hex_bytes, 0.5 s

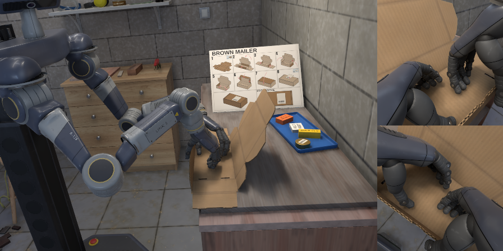R -12 522 888, -38 91 17, 93 36 10, 60, tips 16 9 124, 21 85 126, 4 83 124, -12 83 121, -28 88 109. L 29 529 940, -14 83 -55, -89 14 43, 69, tips 15 -5 124, 21 -89 125, 4 -89 125, -13 -91 122, -27 -91 109. Base. Camera 1390, -4 41 91, 100 9 0

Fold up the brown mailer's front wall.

7F782085D8008008006298047EF7FD80180C7FE7FA82580880782680480080080080780A7FA80080080044B80380C7FE80080080080080080080380E7FE800800800800800800
